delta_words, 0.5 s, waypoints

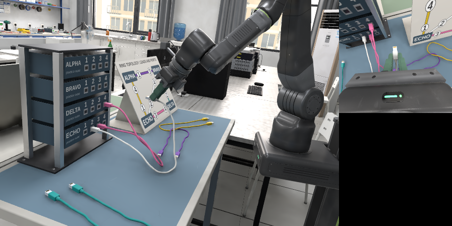R -23 224 900, -50 82 28, 49 0 87, 13. Camera 414, 3 29 96, 99 -11 0

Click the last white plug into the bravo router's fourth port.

R left 45 up 63 near 28 ccw 6 close 13
